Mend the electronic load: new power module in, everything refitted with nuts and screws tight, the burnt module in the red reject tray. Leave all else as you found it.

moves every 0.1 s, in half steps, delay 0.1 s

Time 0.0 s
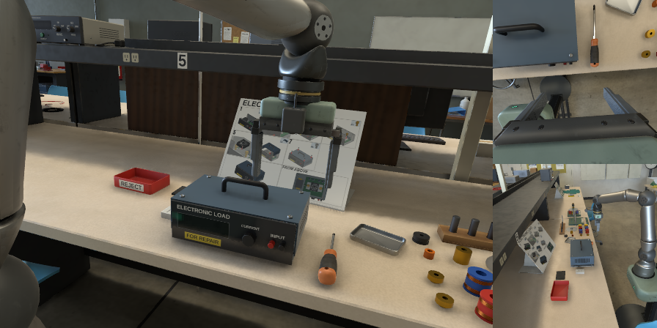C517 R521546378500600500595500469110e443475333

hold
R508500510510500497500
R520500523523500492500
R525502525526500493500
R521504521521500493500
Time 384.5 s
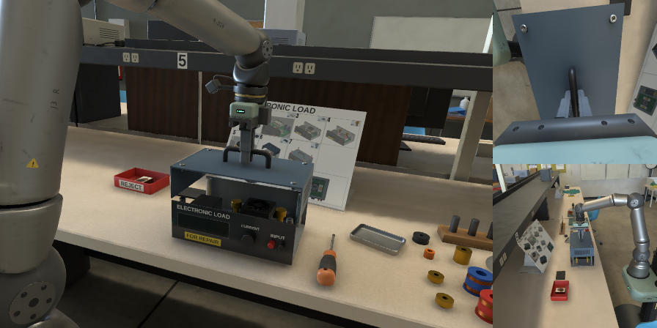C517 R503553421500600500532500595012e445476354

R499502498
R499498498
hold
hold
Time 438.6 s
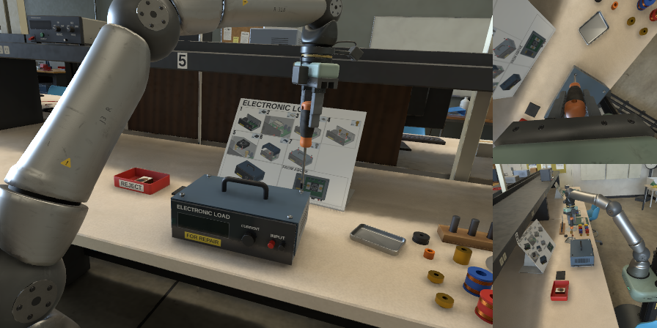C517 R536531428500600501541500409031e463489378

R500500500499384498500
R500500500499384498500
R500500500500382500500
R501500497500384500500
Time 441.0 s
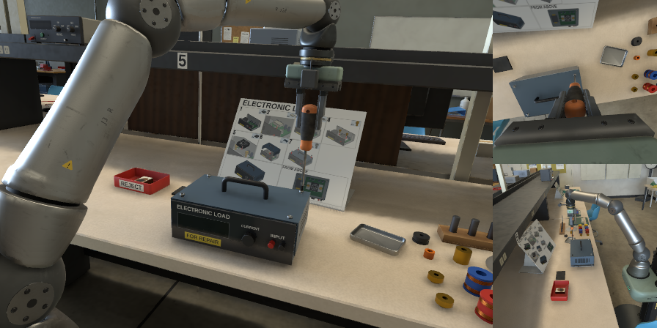C517 R536533428501600500586499449031e463488375

R501506502501618502500
R499506503501618502500e487506521
R499506503500618500500
R499506503500618500500
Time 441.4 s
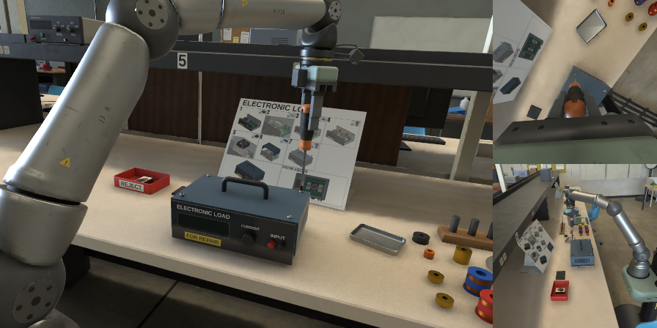C517 R536533428500600500515500401031e462489379

R501506502503620501500
R503506501503620501500
R501506502500618500500
R501506502500618500500
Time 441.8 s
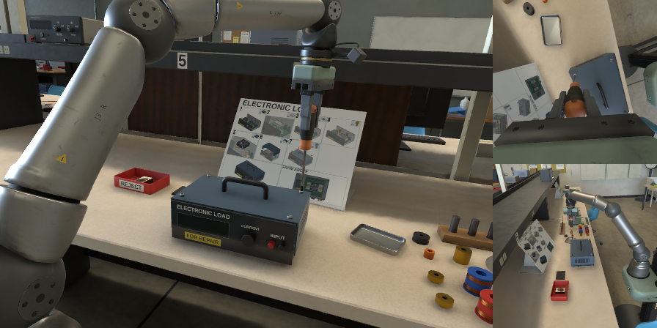C517 R536533428500600500432500427031e460491382

R501506502500618500500
R501506502500610500500
R501506502500570500500
R501506502500526500500
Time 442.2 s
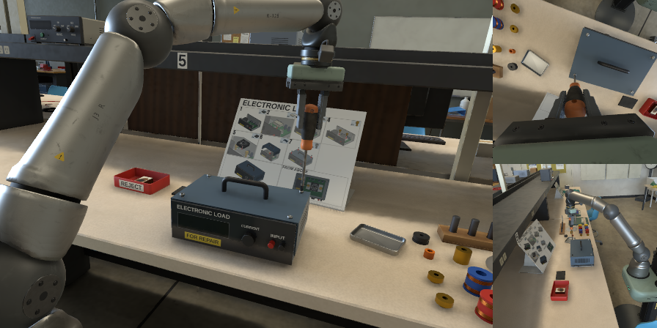C517 R536533428500600500400500503031e458492386

hold
hold
R500498500
R500490500500492500500
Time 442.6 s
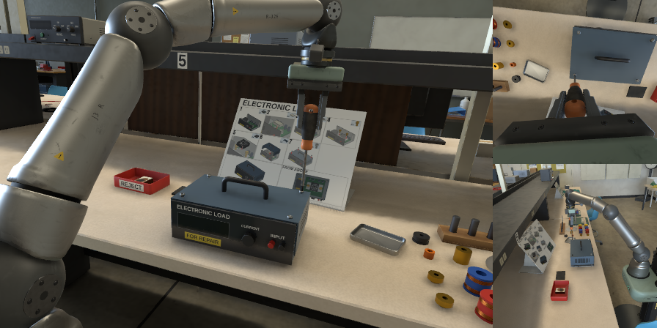C517 R536533428500600500401500514031e458493387

R500490500500452500500
R500494500500408500500e506496490
R501498502500388500500
R499500503500384500500
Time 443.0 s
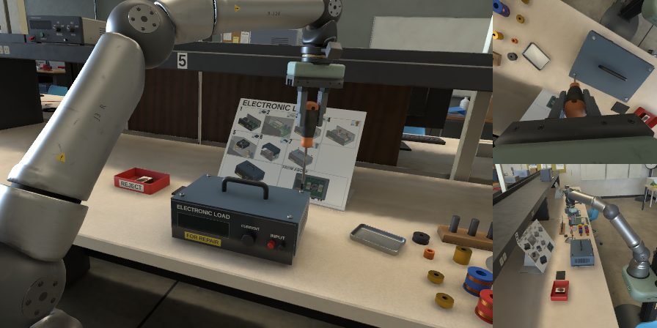C517 R536532428500600500405500468031e459492385

R500500500502382499500
R499500498502384499500
R500500500500384500500
R498500501500384500500
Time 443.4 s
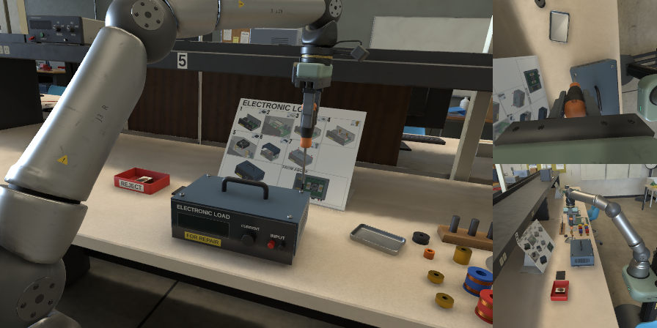C517 R536532428500600501465501406031e461490381

R498498501499384498500
R499498498499384498500
R500500500500384500500
R500500500500382500500
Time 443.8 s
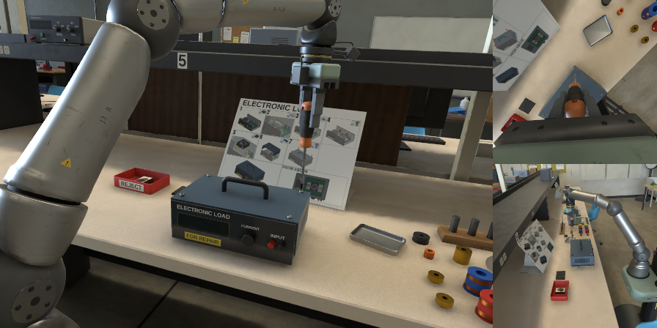C517 R536532428500600500551500414031e463489377

R500500500500382500500
R499500498500384500500
R499500498500384500500e502498492
R500500500499384498500
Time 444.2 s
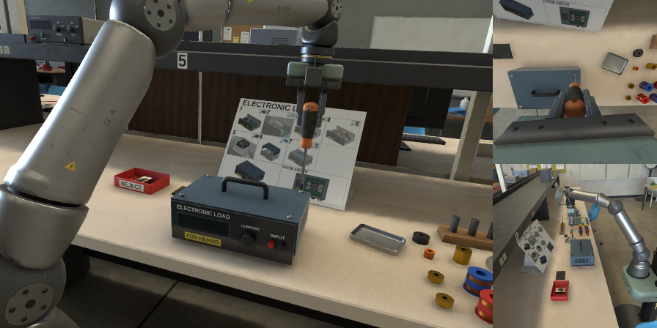C517 R536532428500600500599500485031e465488374

R500500500499384498500
R501498497500384500500
R500498500500384500500
R501500502502384499500
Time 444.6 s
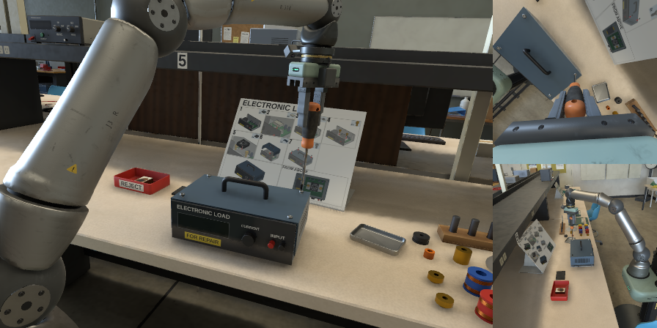C517 R536532428500600500574500568031e466488372

R500500500502384499500
R501500497500390500500
R500508500500432500500
R501514502500486500500
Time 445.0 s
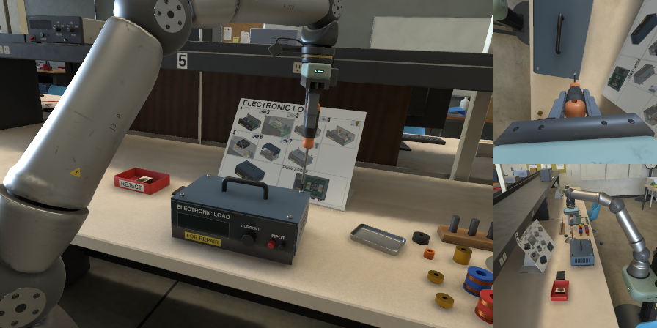C517 R536532428500600500501500600031e468488369

R498510501500546500500
R498508501500592500500
R500506500501614502500
R501506502501618502500
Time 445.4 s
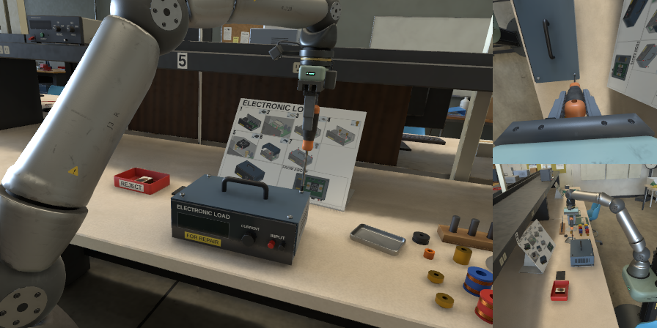C517 R536533427501600501542499591031e467487370

R499506503499618503500
R499506503499618503500
R499506503501620502500
R499506503501620502500
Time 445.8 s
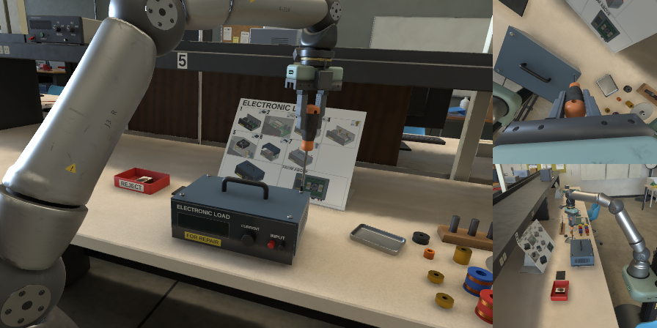C517 R536533428500600500597500524031e466488372

R499506503501618502500e486506519
R499506503501618502500
R499506503501618502500
R499506503501620502500
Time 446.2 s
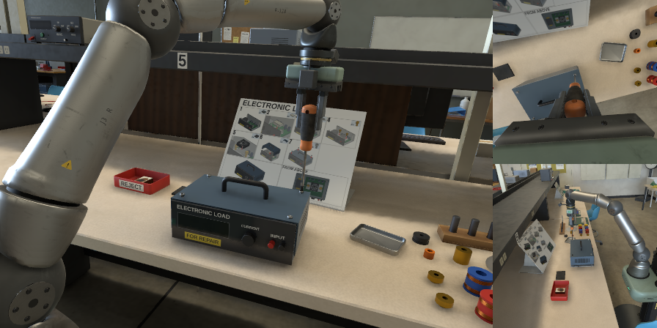C517 R536533428501600500580500440031e463489376

R499506503501620502500
R499506503501618502500
R501506502501618502500
R501506502501618502500
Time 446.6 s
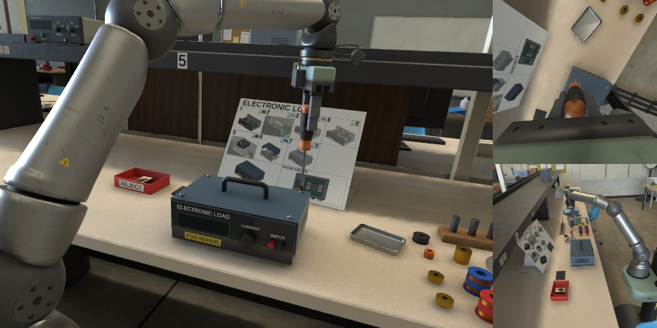C517 R536533428500600500504500400031e461490379

R499506503500620500500
R499506503500620500500
R501506502500618500500
R501506502501618502500
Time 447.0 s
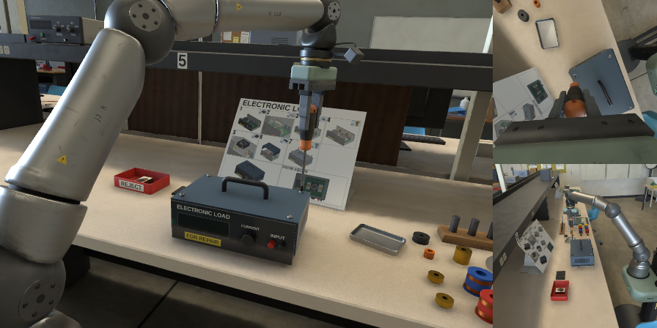C517 R536533428500600500425500434031e460491382

R501506502500618500500e487510526
R500506500500610500500
R501506502500570500500
R501506502500526500500
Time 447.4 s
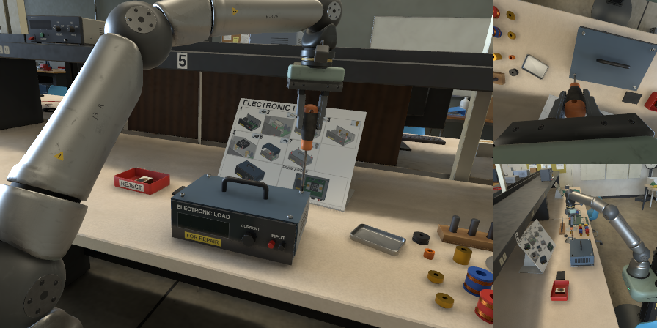C517 R536533428500600501400500509031e458493387

hold
hold
R500498500
R500490500500494500500
R500490500500452500500
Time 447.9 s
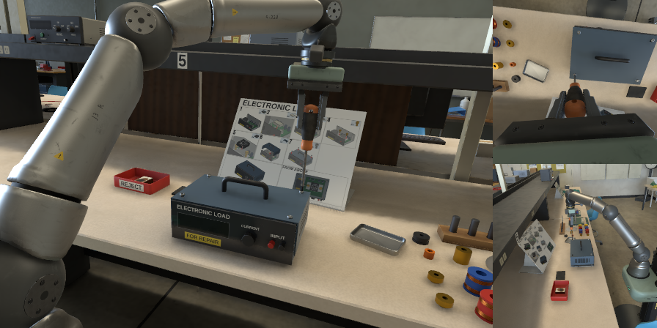C517 R536533428500600500401500514031e458493387

R500496500502406499500
R501498502502388499500
R498498501499384498500
R498500501499382498500
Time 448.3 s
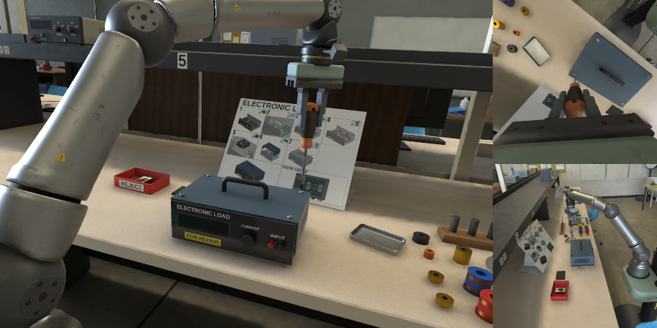C517 R536532428500600501409500458031e459492384

R500500500500384500500
R500498500500384500500
R498498501500384500500
R497500499500384500500
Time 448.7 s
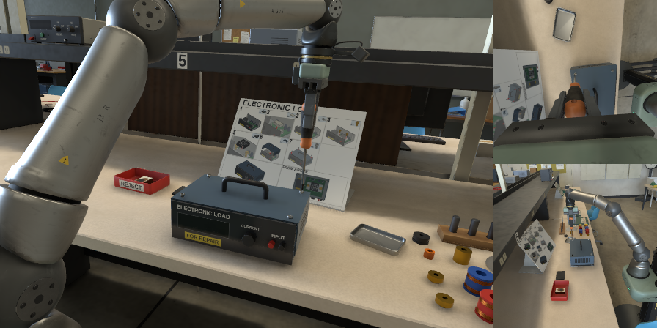C517 R536532428500600501476501403031e461490380

R502500499500384500500e507498492
R500500500499384498500
R498500501499384498500
R499500498500382500500
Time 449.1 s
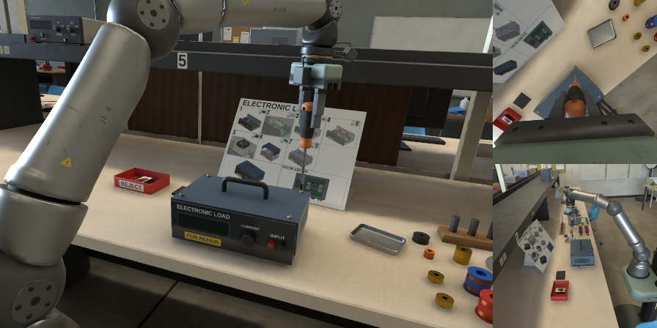C517 R536532428500600500560500420031e463489377

R501500497500384500500
R500500500500384500500
R500498500500382500500
R500498500500382500500
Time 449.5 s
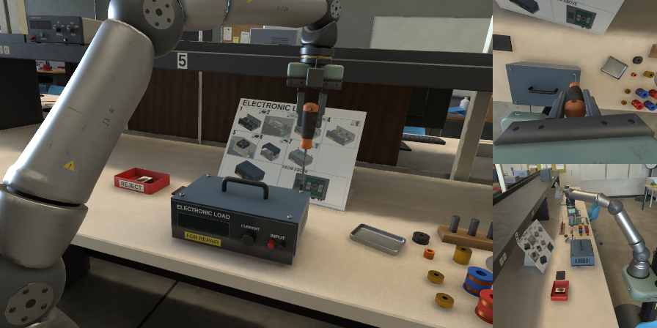C517 R536532428500600500600500496031e465488374

R499500498499384498500
R500500500501384497500
R502498499502384499500
R502500499500384500500
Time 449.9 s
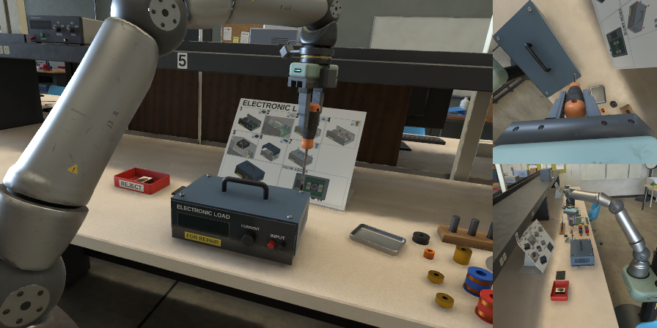C517 R536532428500600500566499575031e467487371

R500502500500392500500
R500508500500432500500
R500514500500484500500
R498512501500546500500
